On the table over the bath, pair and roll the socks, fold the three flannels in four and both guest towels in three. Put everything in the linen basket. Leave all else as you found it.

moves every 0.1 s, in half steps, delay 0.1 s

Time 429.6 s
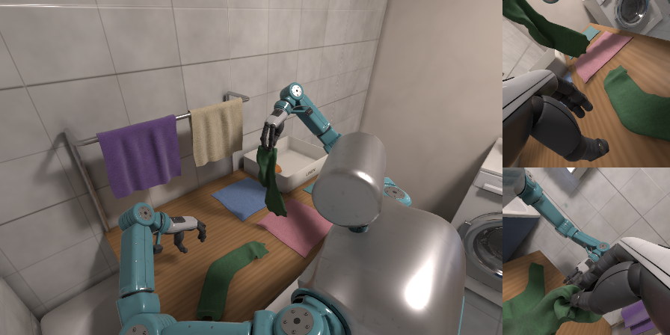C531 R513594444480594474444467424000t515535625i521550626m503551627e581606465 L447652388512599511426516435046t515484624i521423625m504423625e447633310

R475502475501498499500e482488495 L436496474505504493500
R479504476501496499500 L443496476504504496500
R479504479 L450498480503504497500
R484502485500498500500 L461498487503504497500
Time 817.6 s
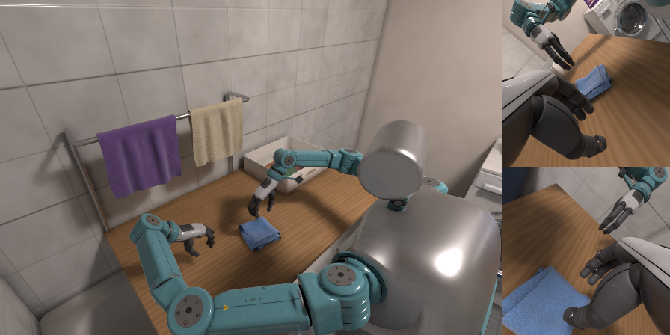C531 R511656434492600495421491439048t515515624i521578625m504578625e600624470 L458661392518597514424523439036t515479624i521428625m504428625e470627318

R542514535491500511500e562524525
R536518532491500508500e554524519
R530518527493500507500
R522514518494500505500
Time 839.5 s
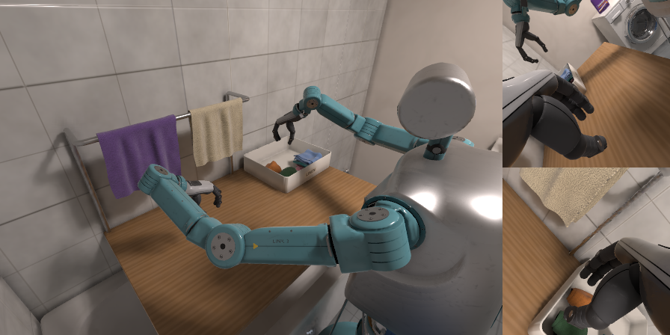C531 R529610491500600500423500564045t516517624i521577625m504576625e610595475 L460631404518597514424523439036t515479624i521428625m504428625e480606341

B500541500
B500532499
B500522499
B500513500
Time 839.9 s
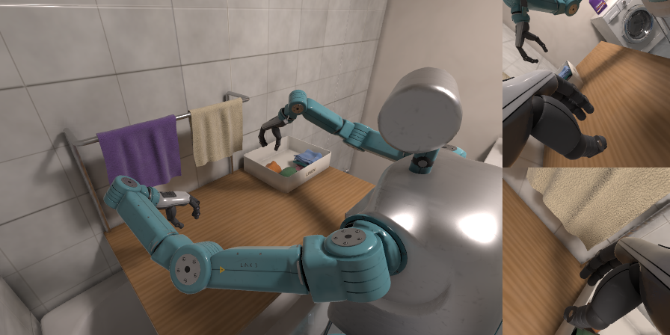C531 R516610479500600500423500564045t516517624i521577625m504576625e599595465 L447631393518597514424523439036t515479624i521428625m504428625e469606331

hold
hold
hold
hold
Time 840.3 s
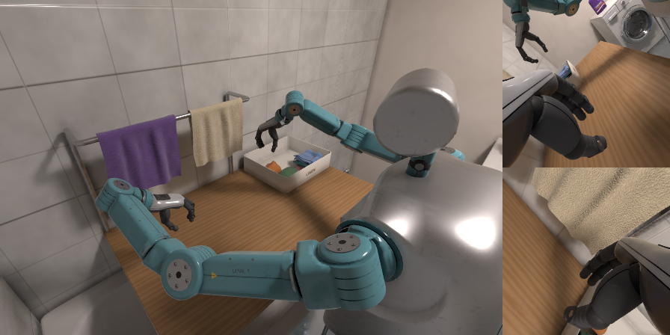C531 R515610478500600500423500564045t516517624i521577625m504576625e598595465 L446631392518597514424523439036t515479624i521428625m504428625e468606330

hold
hold
hold
R501500501498502504500i500501500 L501500501500492500500t500501500i500498500m500498500
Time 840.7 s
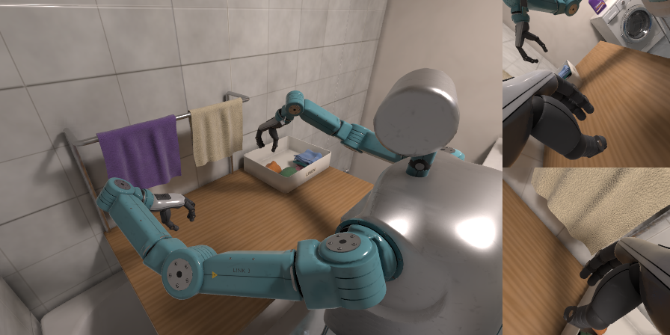C531 R515610478500600500423500564045t516517624i521577625m504576625e598595465 L446631392518597514424523439036t515479624i521428625m504428625e468606330

R503502503495504507500i500500501m500501500 L503500503501484499500t500504500i500495500m500495500
R507504505494506511500 L504498504503476500500i500496500m500496500
R508504506492506515500 L507498505503468500500
R507504507491506516500 L507498505504464499500
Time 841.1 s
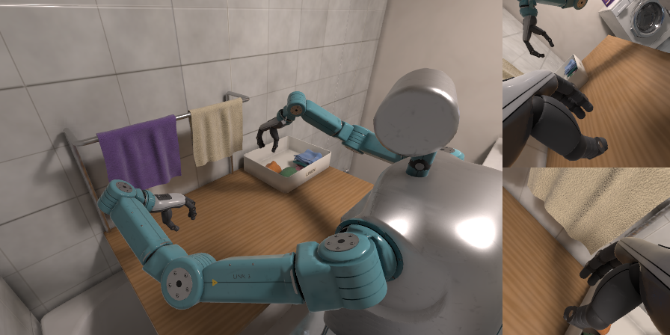C531 R515610479494600496425498566045t516517624i521577626m504577625e602598465 L446631393516597517433523429044t515482624i521424625m504423625e469612323

R507504507491508516500 L507498505503464497500
R507506507489508518500 L507498507503464497500
R508506509489508518500 L507498507504462499500
R508506509492508518500 L507498507504462499500
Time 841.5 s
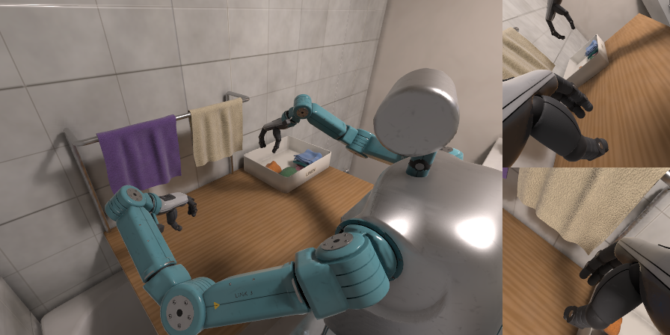C531 R516611480481598490429494570045t516517624i521577626m504577625e607603466 L447630394511597523455526414044t515483624i521423625m504423625e471618314

R508506509492508518500 L507496507504462499500
R507506507491508516500 L507496507504464499500
R507506507489508518500 L508498509504464499500
R507506507489508518500 L507496507503462500500
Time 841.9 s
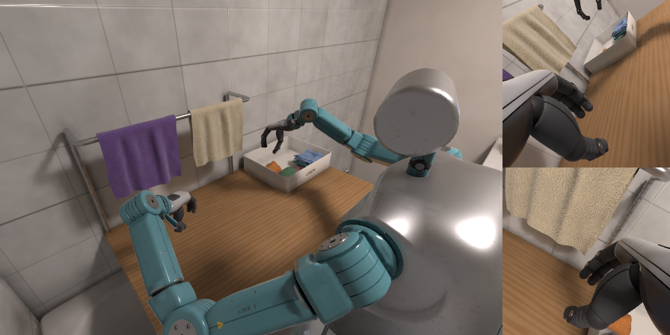C531 R517612482467593485435489575045t516517624i521577626m504577625e613609466 L449630396505596528481528406044t515483624i521423625m504423625e473621306

R508506509491508516500 L508496509501462499500
R508506509491508516500 L508496509503464497500
R507508507491506516500 L507498510506464497500
R505508509490508519500 L505496509507464493500
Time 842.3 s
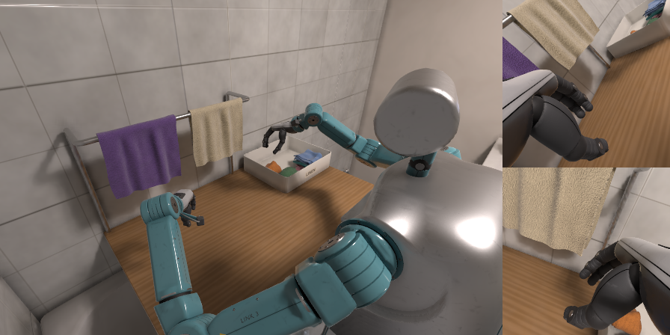C531 R519613483455587480441487580045t516517624i521577626m504577625e618614465 L450629398497595530507530405044t515483624i521423625m504423625e475623301

R505508509490508519500 L504494510511466488500
R507506510490508519500 L502496511511468485500
R507508510489510518500 L502494511512468484500
R505508509489510518500 L502494511512468484500
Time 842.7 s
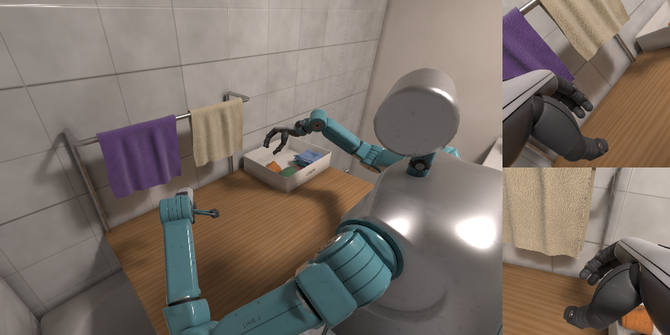C531 R519614485442578478448485584045t516517624i521577626m504577625e623620463 L451628400498593536534535413044t515483624i521423625m504423625e477627301

R504508510489508521500 L502494514512470484500
R505508512489508521500 L499494514512468484500
R505508512490508519500t499500500 L499492517514468485500
R504508510490508519500 L499492517514468485500
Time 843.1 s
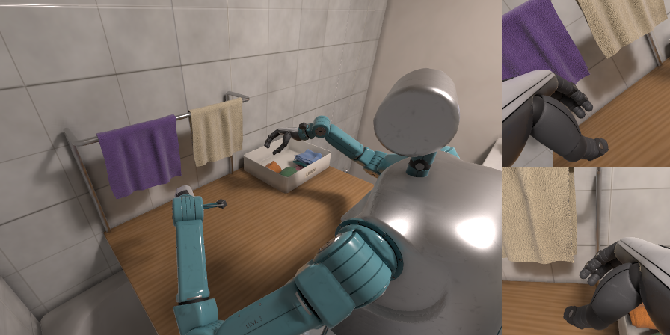C531 R520616487430567476456485588045t516517624i521577626m504577625e627625461 L451626404499590544557537427044t515483624i521423625m504423625e480632305

R502508509489508518500 L499494517512468484500
R501508510489510518500e512520487 L498494515511468485500
R501508510490510519500 L501494516511470485500
R504508510489508521500 L501496516514470485500
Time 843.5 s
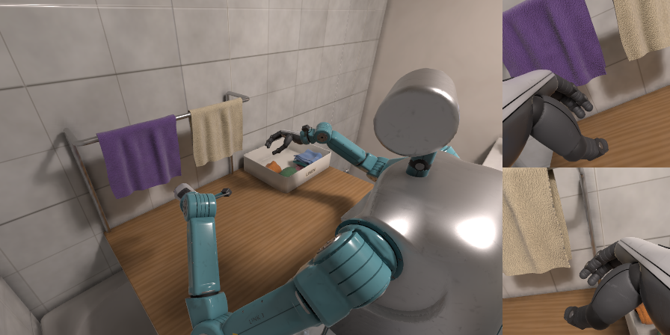C531 R520617490420555476464487592045t515517624i521577626m504577625e629630457 L450624407498585552577535446044t515483624i521423625m504423625e483636312

R502508509490508519500 L498498515515474484500
R502508509491508516500 L498498515521484481500
R501508507491508516500 L496498514528492480500
R501508507491508516500 L497500511531496480500
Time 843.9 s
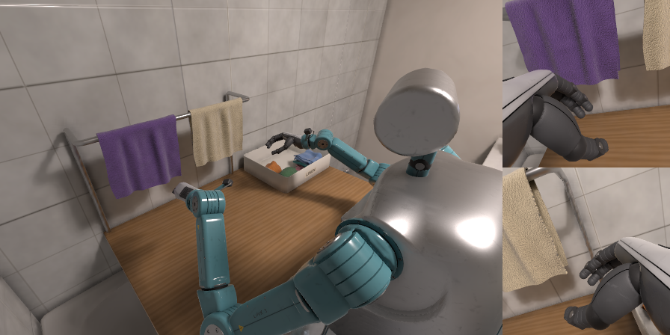C531 R520618492412541478471489595045t515517624i521577626m504577625e630635453 L450623411500577563588530464044t515483624i521423625m504423625e488641317

R501508507491508516500 L496502514532498479500
R501506510491508516500 L498500515532498479500
R500508508491506516500 L498500515529498479500
R501508507492506515500 L496502514531498480500
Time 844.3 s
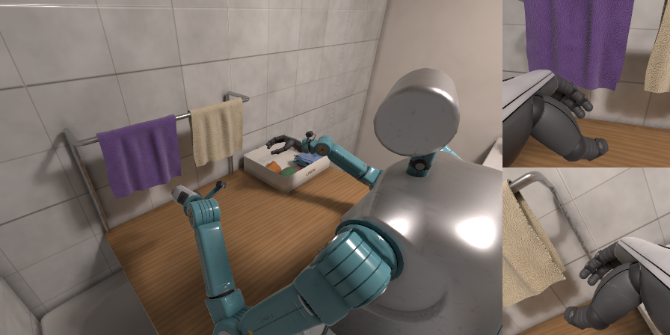C531 R520619493406529480477493597045t515517624i521577626m504577625e630640449 L450623415510560580593523471044t515483624i521423625m504423625e494646318

R501508507491508516500 L495502515532496479500
R501508507491508516500 L496504517532496479500
R500508506491508516500 L496502517531498480500
R498506507491508516500 L498504518531498480500
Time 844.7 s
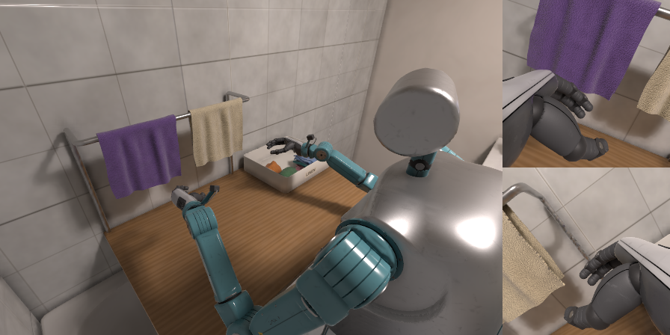C531 R520620495403516484483497598045t515517624i521577626m504577625e628645443 L449622419516538591596514478044t515483624i521423625m504423625e501651321

R498506507492508515500 L496502517532496479500
R500508506492508515500 L498504518532496479500
R500508506491508516500 L498504518529498479500
R500506506492506515500 L498504518527498482500e512506508
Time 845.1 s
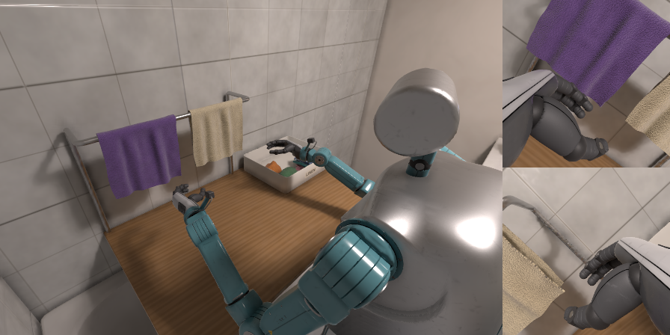C531 R520621497401503489489501599045t515517624i521577626m504577625e624649437 L449622423518513598598503482044t515483624i521423625m504423625e508654325

R498506504494506514500 L498504515524498484500e503502497
R498504504495504510500 L497502511519498488500e504502499
R499502501497504505500 L500502508513498491500
R499500501498502504500
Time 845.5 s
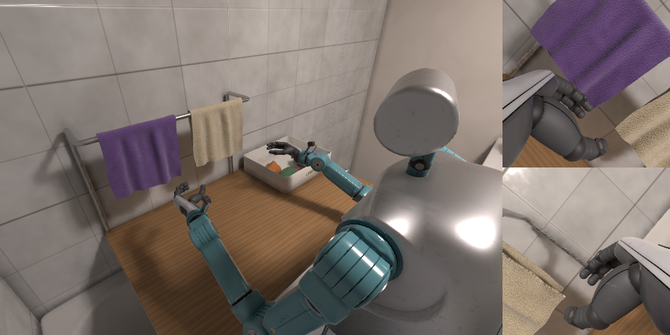C531 R520622498400494492492505600045t515517624i521577626m504577625e622651434 L448622426517495598598496483044t515483624i521423625m504423625e509654326

R500502500 L499500501501500499500
R500500500500500500500
L500500500
hold
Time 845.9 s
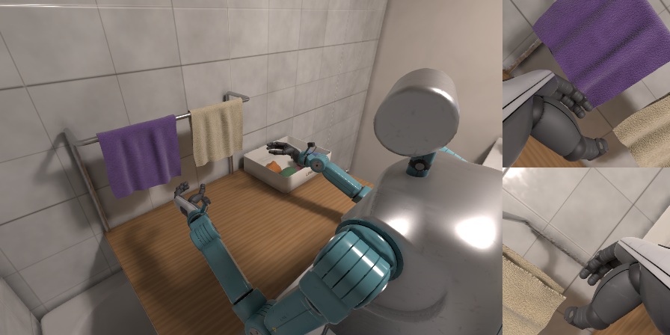C531 R520622498400493493493505600045t515517624i521577626m504577625e621651434 L448622426517494598598495483044t515483624i521423625m504423625e509654326

R499500501t500502500i500496499m500498500 Lt500496500i500503500m500503500
R490500504t500505500i500494499m500495500 L497500508501502501500t500495500i500505500m500505500
R480500507500498500500i500495500 L489502518501504501500t500499500i500502500m500502500
R470502511t500500501i500501500m500499500 L483504526500506500500t500496500i500502500m500501500
R462502515500498500500t500503500i500499500m500499500 L480506531500506500500t500499500i500502500m500502500
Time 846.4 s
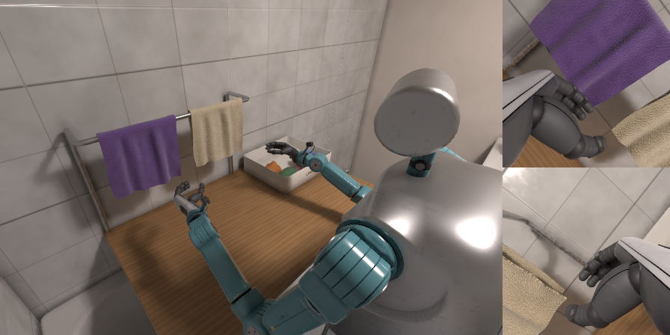C531 R517622499401493492492505600037t515521624i521572625m504573625e619649436 L447622429519493598598495481038t515479624i521427625m504427625e505652327

R457502517500498500500t500501500i500499500m500498500 L477506534500508500500t500497500m500502500
R455502519500496500500t500503499m500499500 L477506537500508500500t500499500i500501500
R455502519t501506499i500496500m500498500 L475506538500508500500t500501500
R457502517500498500500t500502500i500499500m501500500 L477506537500508500500t500501500
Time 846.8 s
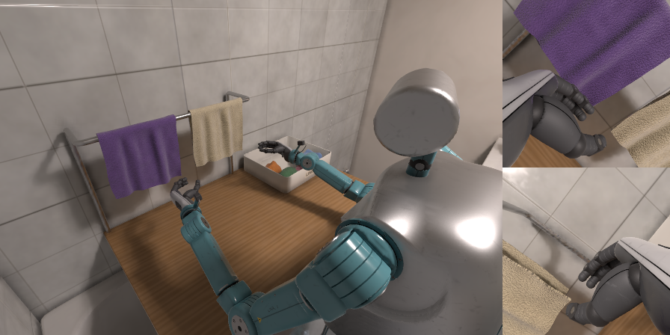C531 R508622503401493490489505599034t515523624i521571625m504572625e612644441 L442623436525493597597495475033t515477624i521429625m504429625e496646330

R460502515500498500500t500499500i500501500m500500501 L477506531500506500500
R464502514500498500500 L479506527500506500500
R472500511500498500500 L485504522
R483500508m500500499 L489502515500502500500
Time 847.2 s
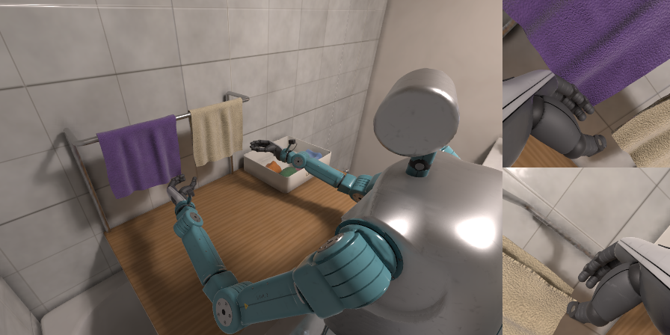C531 R499623506401492488488505599033t515523624i521571625m504572626e606638446 L438624443530492595595496470034t515478624i521429625m504429625e489639333

R493500504 L497502508500502500500e494492508
hold
hold
hold
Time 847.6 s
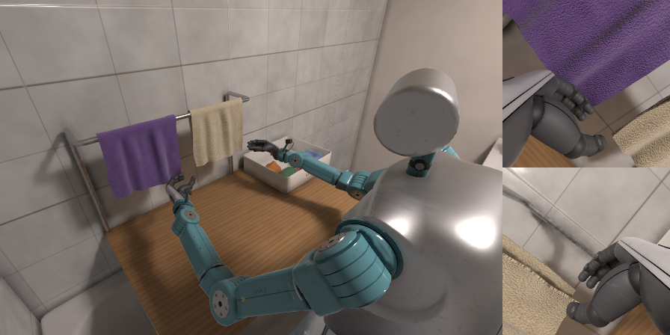C531 R498623506401493488488505599034t515523624i521571625m504572625e606638446 L437625444531492595595496469034t515478624i521429625m504429625e488638334

R493500501
R487500501
R480500499
R476502497
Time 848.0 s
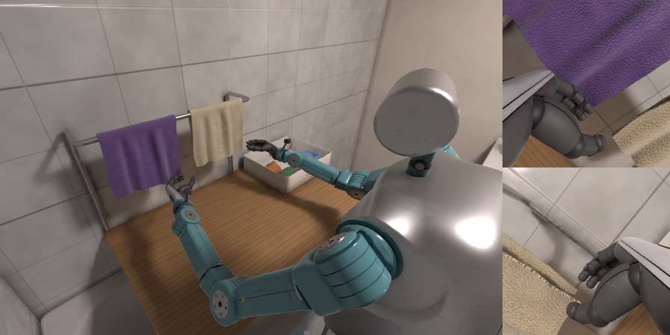C531 R495623506401492488488505599034t515523624i521571625m504572625e603636446 L437625445531492595595496469034t515478624i521429625m504429625e488638334

R473502494
R472502490
R475502484
R477500483
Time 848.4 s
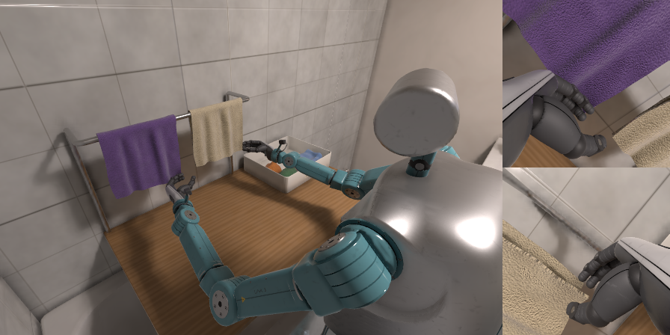C531 R490623504401492488488505599034t515523624i521571625m504572625e598635445 L437625445530492595595496469034t515478624i521429625m504429625e488638334

R480502483
R484500485
R489502488
R492500491
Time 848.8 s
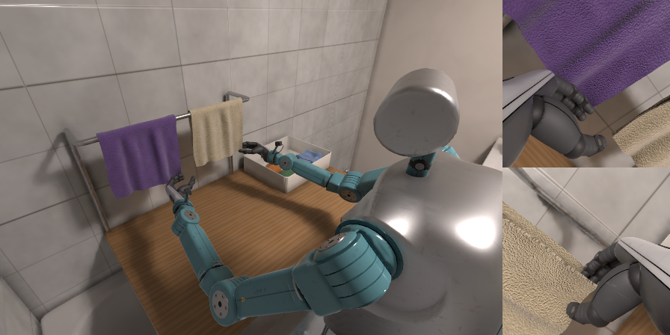C531 R486623501401493488488505599034t515523624i521571625m504572625e595636441 L437625445530492595595496469034t515478624i521429625m504429625e488638334

R496500496
hold
hold
hold
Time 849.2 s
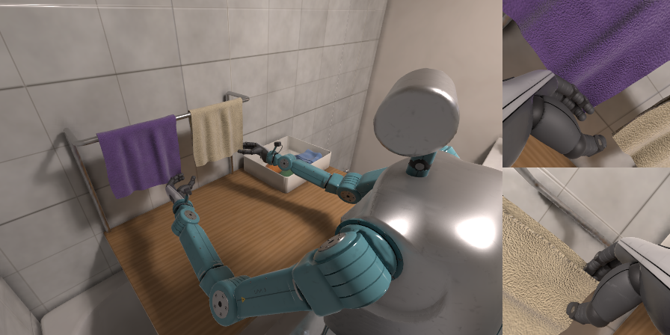C531 R485623501401493488488505599034t515523624i521571625m504572625e594636441 L437625445531492595595496469034t515478624i521429625m504429625e488638334

hold
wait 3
R500500503i500499500m500499500
Rt500503500i500496500m500496500
R500500506i500496500
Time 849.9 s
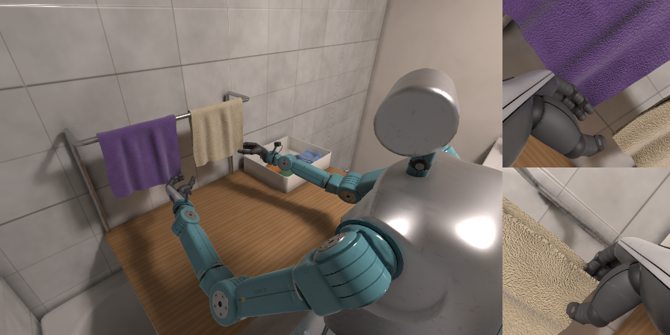C531 R485623501401493488488505599033t515523624i521571625m504571625e594636441 L437625445531492595595496469034t515478624i521429625m504429625e488638334

R500500506i500496500m500496500
R500500506t500503500i500496500m500496500
R500500506i500496500m500496500
R500500506i500496500m500496500
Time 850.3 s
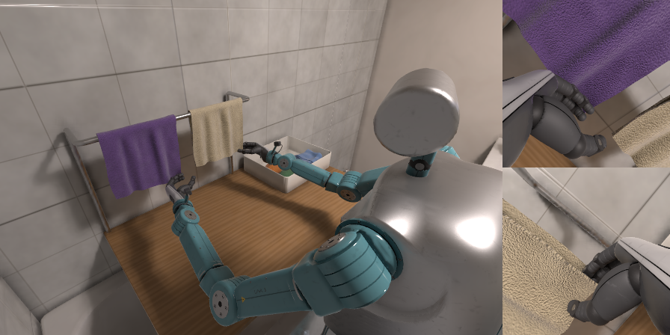C531 R485623502401493488488505599024t515526624i521565625m504566625e594634442 L437625445531492595595496469034t515478624i521429625m504429625e488638334

R500502506t500503500i500496500m500496500
Ri500495500m500496500
R500500506t500503500i500495500m500496500
Rt500503500i500495500m500496500
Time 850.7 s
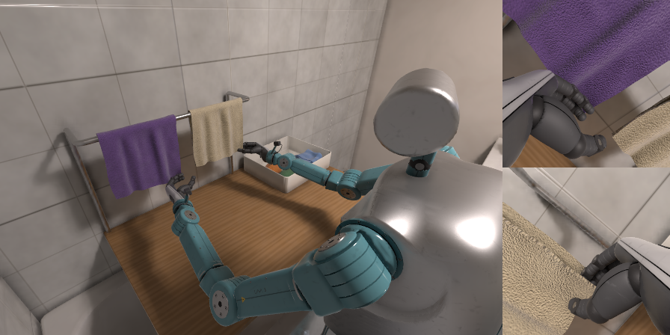C531 R485623503401493488488505599016t515529624i521560625m504561625e594633444 L437625445531492595595496469034t515478624i521429625m504429625e488638334

R500500506t500503500i500495500m500496500
R500500503t500503500i500495500m500496500
Rt500503500i500495500m500496500
Rt500503500i500494499m500496500
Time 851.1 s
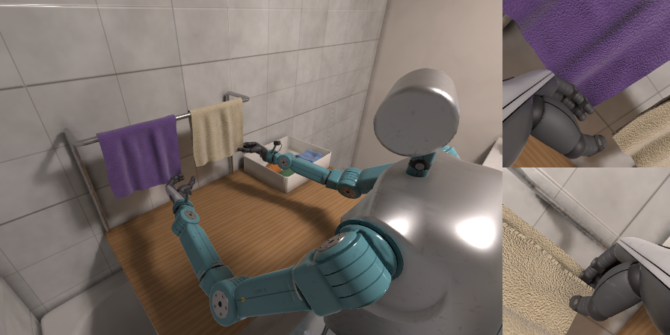C531 R485623504401493488488505599007t516533624i521554626m504556625e594633444 L437625445531492595595496469034t515478624i521429625m504429625e488638334

Rt499503500i500494499m500495500
Rt499504500m500495500
Rm500495500
Rt500506500m500496500
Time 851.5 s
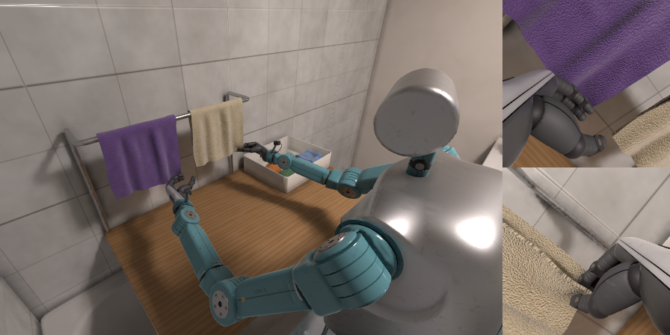C531 R485623504401493488488505599001t515534625i522550626m504550625e594633444 L437625445531492595595496469034t515478624i521429625m504429625e488638334

Rt500506500
Rt500505499i499496499m500498499
Rt501511497i499492497m500496498
Rt501515495i498489496m501494497
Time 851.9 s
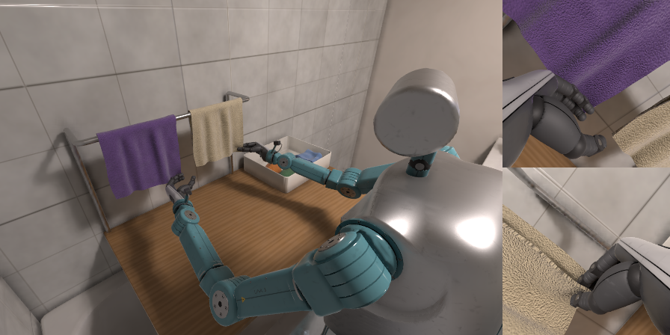C531 R485623504401493488488505599000t515536625i521550625m504548626e594633444 L437625445531492595595496469034t515478624i521429625m504429625e488638334

Ri499489495
R502498496497498497500
R509496489492498494500
R519494483486500491500
R529492479482500486500e510534469
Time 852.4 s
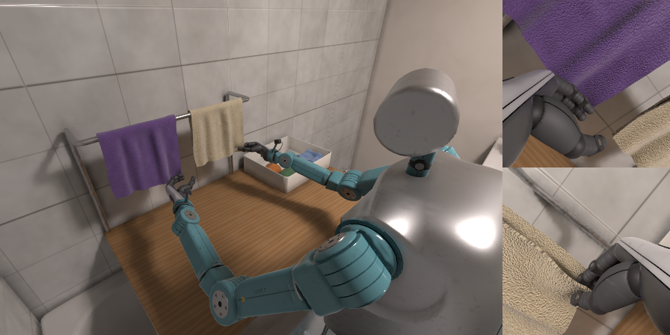C531 R487623502401496487487511599000t516536625i523549625m505548626e595636441 L437625445531492595595496469034t515478624i521429625m504429625e488638334

R537488475477500483500e518524484
R537484472474498483500e524514500
R537480469474498483500e526506511
R534480469473498484500e529500520
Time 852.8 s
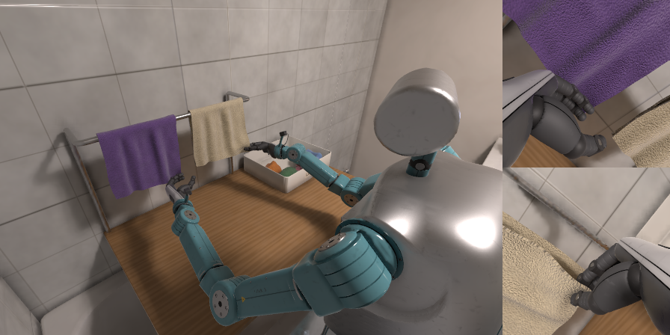C531 R495620496401506487489530595000t515536625i523549625m505548626e599640439 L437625445531492595595496469034t515478624i521429625m504429625e488638334

R534478469474498486500i497490496e528492526
R531476469474496489500e523488525
R527474470475496490500e512490519
R523476472478496490500e502490514
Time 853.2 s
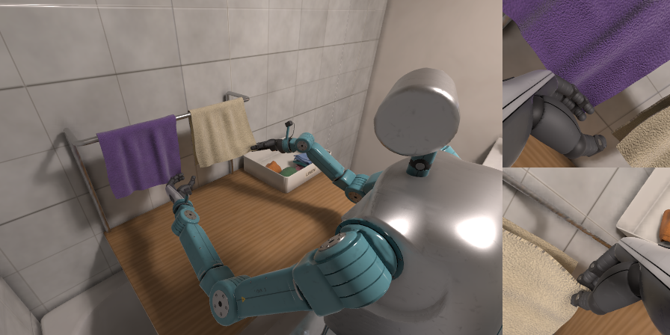C531 R502615489402511484491549587000t515536625i522549625m505548626e604639444 L437625445531492595595496469034t515478624i521429625m504429625e488638334

R518480478482498492500e499490511
R514484485488498495500
R508488491492498497500
R503494495
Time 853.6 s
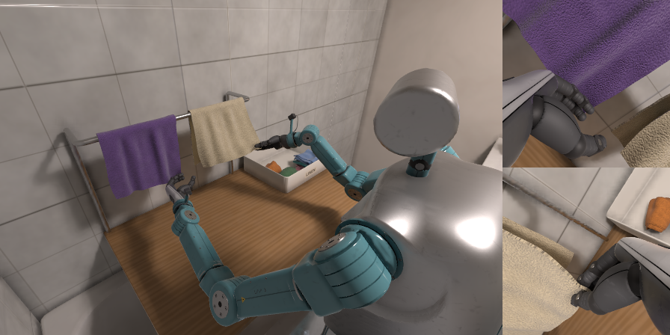C531 R505612485403514482493558581000t515536625i522549625m505548626e603637446 L437625444531492595595496469034t515478624i521429625m504429625e488638334

hold
hold
hold
hold
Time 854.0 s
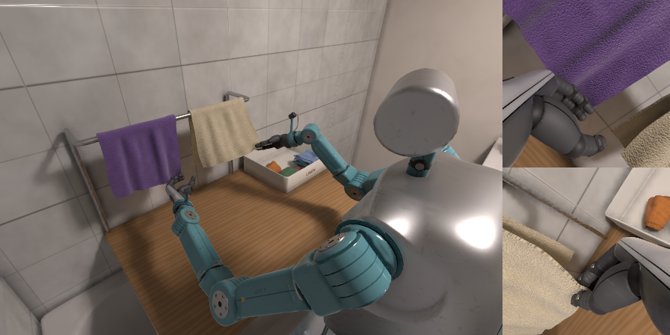C531 R505612485403514481493558581000t515536625i522549625m505548626e603637446 L437625445531492595595496469034t515478624i521429625m504429625e488638334

hold
hold
hold
hold
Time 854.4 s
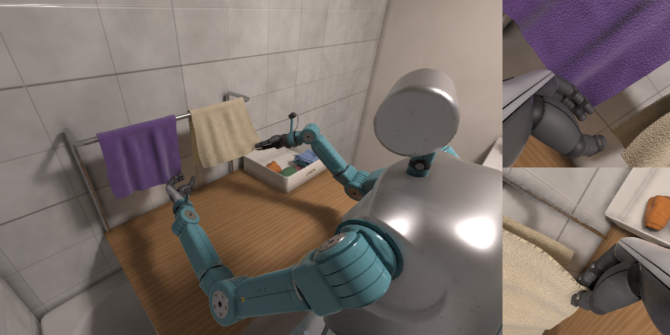C531 R505612485403514481493558581000t515536625i522549625m505548626e603637446 L437625445531492595595496469034t515478624i521429625m504429625e488638334

L503498506
L508496512500502500500
L515496519501504499500
L517496522500506497500
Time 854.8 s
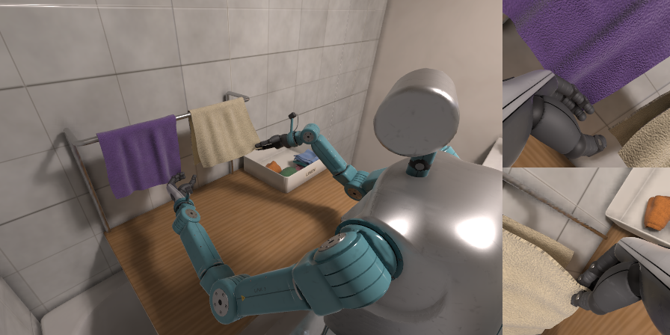C531 R505612485403514481493558581000t515536625i522549625m505548626e603637446 L439624447532492594595495468034t515478624i521429625m504429625e489638336

L520496525500506497500
L520496528500506497500
L520496528500508497500
L518494527501510499500
